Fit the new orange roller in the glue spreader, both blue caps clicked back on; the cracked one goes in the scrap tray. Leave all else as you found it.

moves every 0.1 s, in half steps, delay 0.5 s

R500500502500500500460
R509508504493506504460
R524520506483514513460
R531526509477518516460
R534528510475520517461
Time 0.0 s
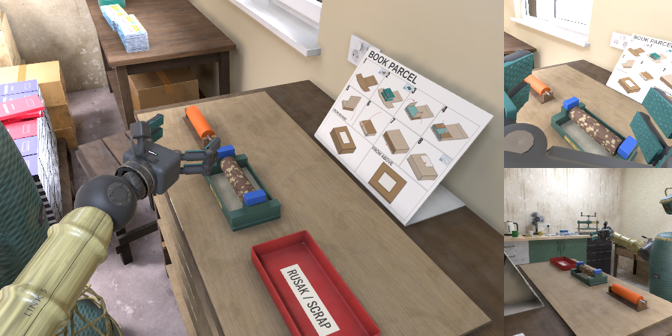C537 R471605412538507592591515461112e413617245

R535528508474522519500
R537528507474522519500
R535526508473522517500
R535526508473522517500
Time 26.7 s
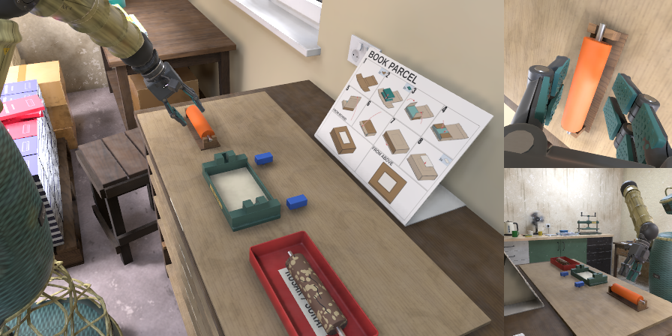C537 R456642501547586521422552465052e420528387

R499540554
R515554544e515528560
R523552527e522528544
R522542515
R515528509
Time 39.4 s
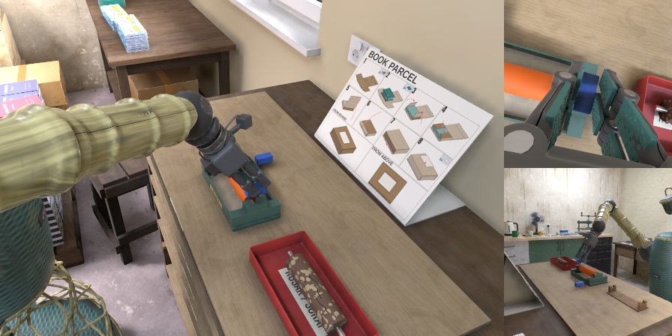C537 R503637419552582524541500409021e430551300

R500520502
R503522503
R505530503
R509538504
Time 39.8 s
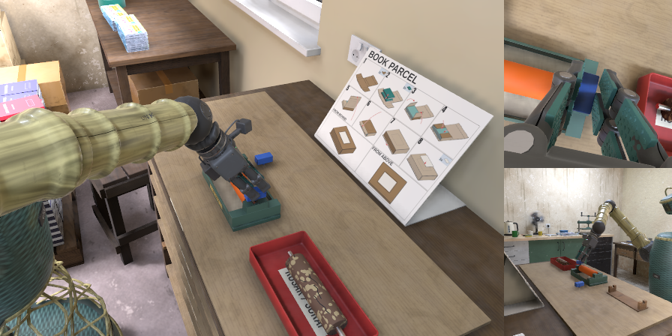C537 R503641418552582524541500409021e431552300

R509538504
hold
hold
R504516501e508508500
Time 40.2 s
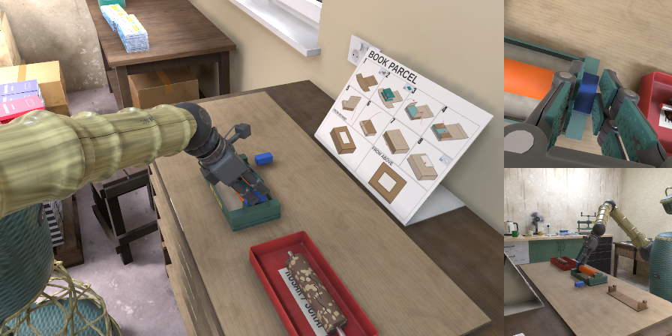C537 R503642418553582524541500409021e431551300

R500498500e500504494
R498494500e499502496
hold
hold
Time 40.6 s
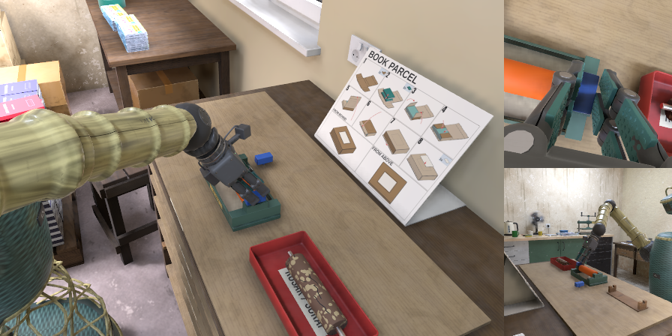C537 R503642418553581524541500409021e431551301

hold
R498494500500500502519
hold
hold
hold
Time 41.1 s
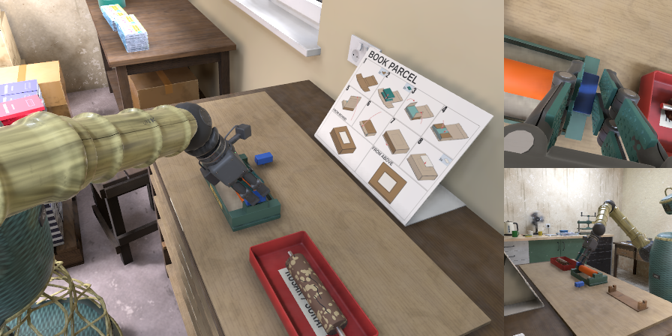C537 R503642418553582524541500409021e431552300

R497486503
R491454504
R491442529
R499460570e512470563
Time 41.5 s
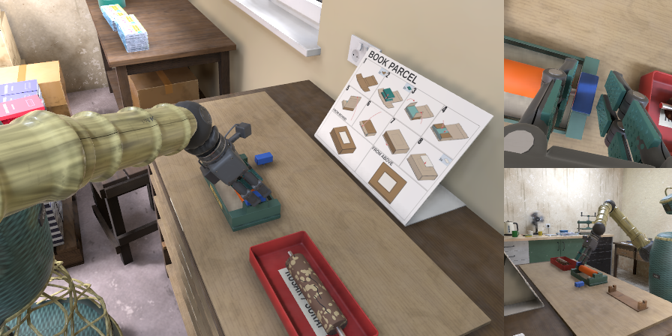C537 R503641418552582524541500409040e431551300

R512488604e534468599
R517506615e541474613
R516514611500500498500e540480616
R516522610e540488616
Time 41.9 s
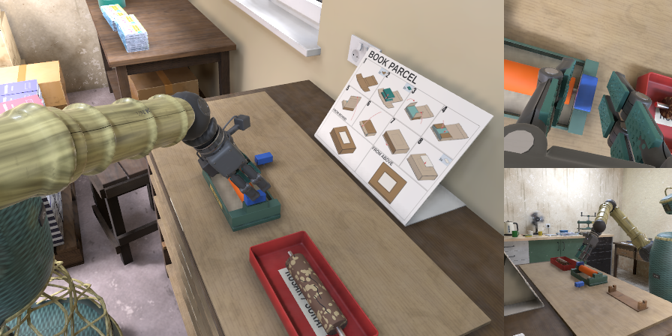C537 R501634420552582524541501409040e428549301

R516530610e537494612
R513536606e534502609
R509534591e530506593
R507530568
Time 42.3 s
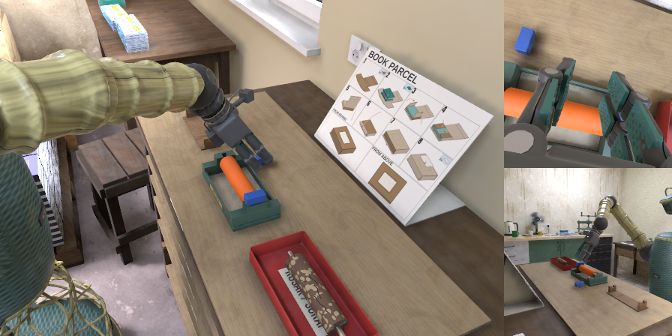C537 R504634443552582523541500409040e436543324

R506522546
R504514530
R503508518502498500500
hold
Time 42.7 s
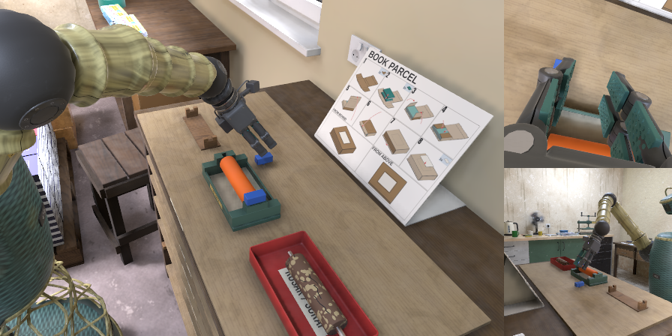C537 R507641465552582523541499409040e444543347

hold
hold
R498500500
R498504500
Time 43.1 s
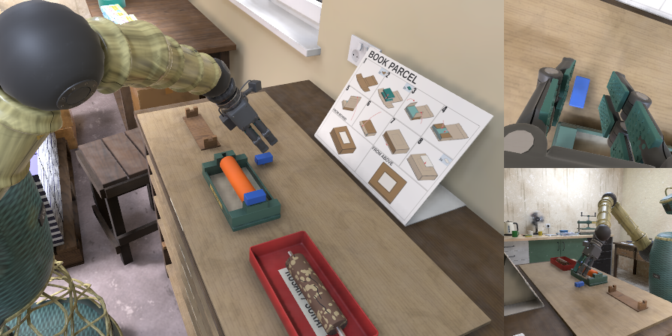C537 R508644473552582523541500409040e446544355

R500520502
R502538501
R502544501e514512513
R502538500e513512511
R502528500e509508510
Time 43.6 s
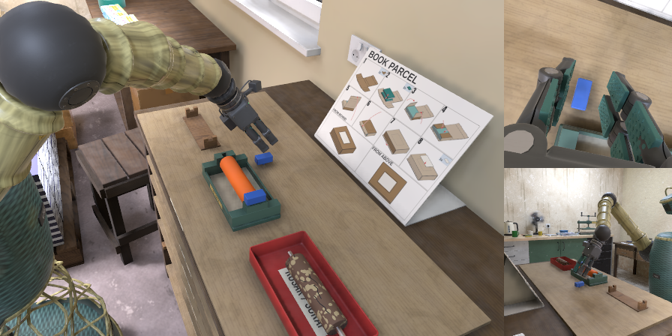C537 R508644473552582524541500409040e446544355

R500520502500498498500e506506507
Re503504503
R500504500500500500500
hold
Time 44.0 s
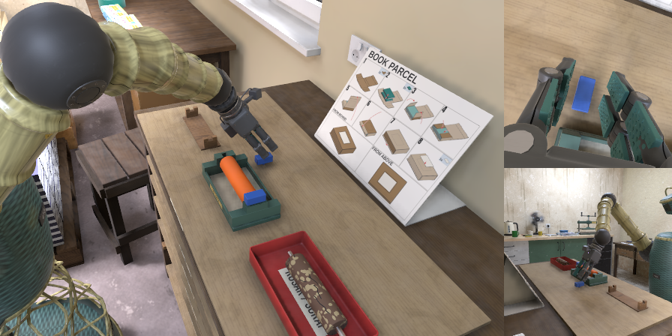C537 R508652473552582524541500409040e449546358

hold
R500498500500500500474
hold
hold
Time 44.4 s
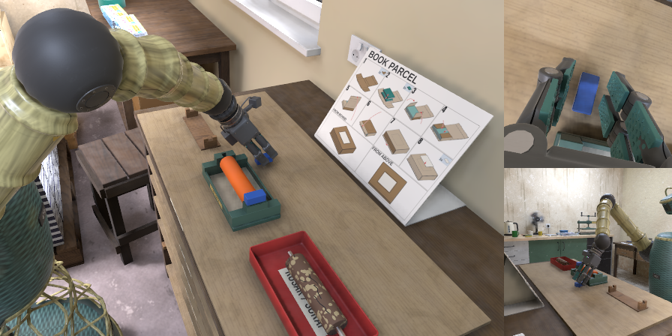C537 R509655473552582524542500409040e450547359

hold
R500498500
R498478500
R498454500500500500490
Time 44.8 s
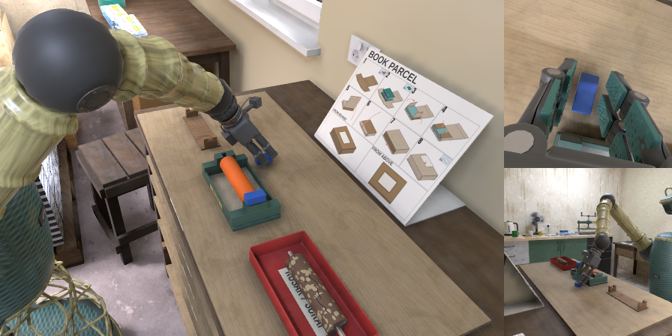C537 R509655473552582524542500409021e450547359

R493430498e481482474
R483420492e475478465
R458436482e465472461
R431458472e457468461
R419482467500502500500e454470464
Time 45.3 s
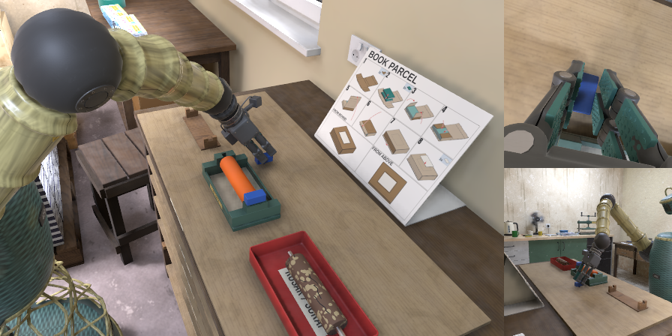C537 R509652473552582524542500409021e448545358

R421496467e459474469
R437504473e469482477
R451504479e477486483
R465504486e485492489
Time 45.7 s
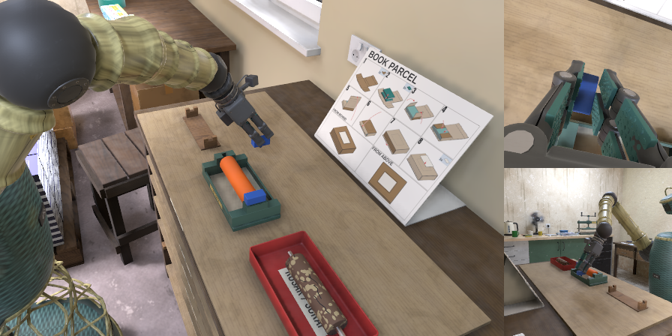C537 R502638471552582524542500409021e441540350

R477502491
R489502497
hold
R500500500
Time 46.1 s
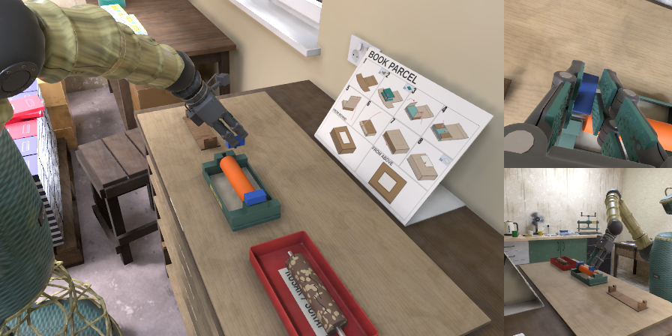C537 R487637464553582524541500409021e433535345

hold
R500500500
R500508500
R502518500
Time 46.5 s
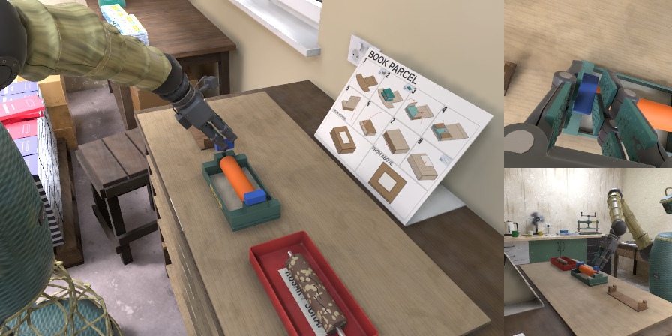C537 R483637462552582524541500409021e432534344

R502522500
R500522500
R500522502
R503524503
R505528503
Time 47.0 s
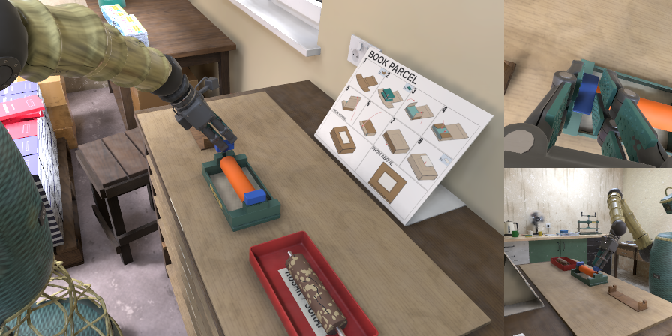C537 R483639462552582524541500409021e432534344

R509534504e518512512
R509536504
hold
hold
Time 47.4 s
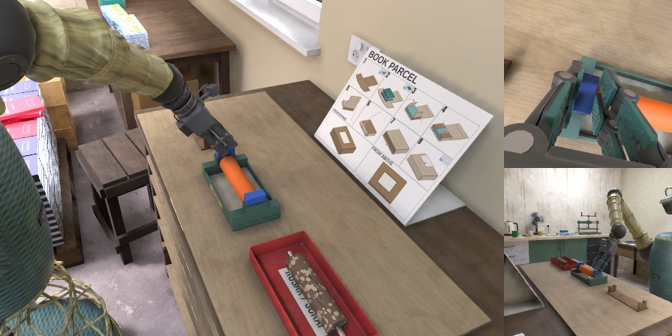C537 R483642462553582524541500409021e433535346

hold
R504516501
R500500500
R498496500
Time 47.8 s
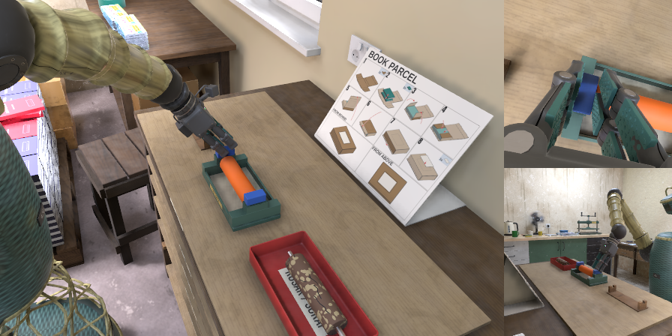C537 R483643462553581524541500409021e433535346

hold
hold
R498496500498500500540
R498496500498500500540
R498496500500500502540
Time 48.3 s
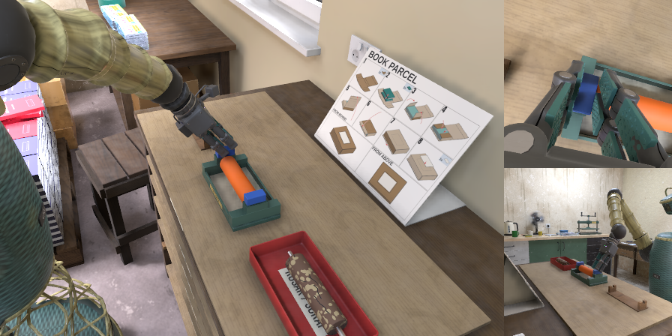C537 R483643462553581524541500409021e433535346

R500500500500500502535
hold
R500500500
R495484497
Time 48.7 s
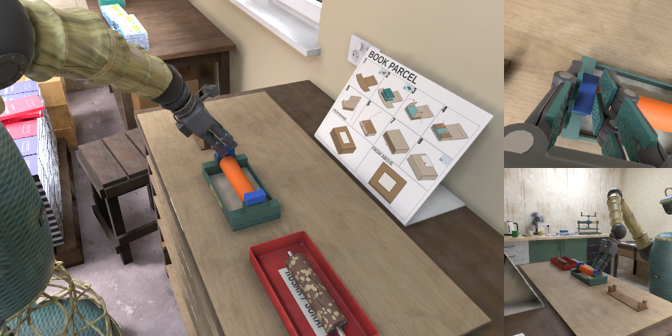C537 R483642462553581524541499409035e432534346

R488454495e485494473
R479424491e473490459
R474404488e465486451
R472400489e463488454
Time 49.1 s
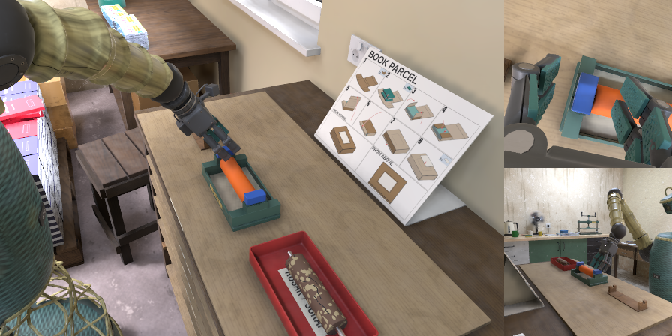C537 R483642462552582524541500409070e433535346

R475406490e467490459
R484434494
R493470498
hold
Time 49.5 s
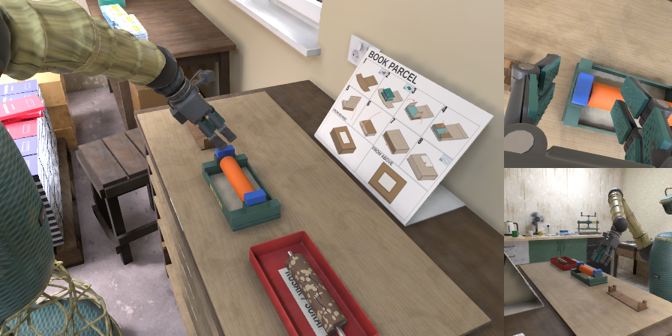C537 R480628460553582524541500409070e427532338

hold
hold
hold
hold
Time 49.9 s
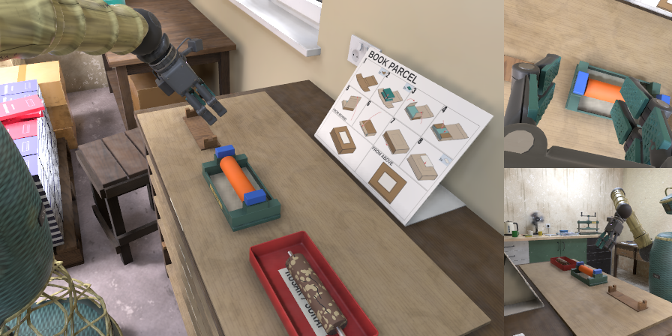C537 R476614459552582524541500409070e422531332

hold
hold
hold
hold
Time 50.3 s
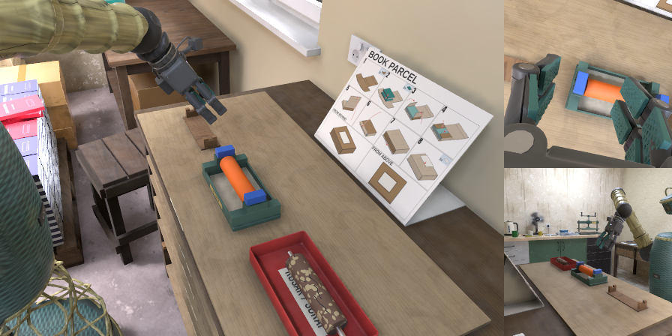C537 R476614459552582524541500409070e422531332

hold
hold
hold
hold
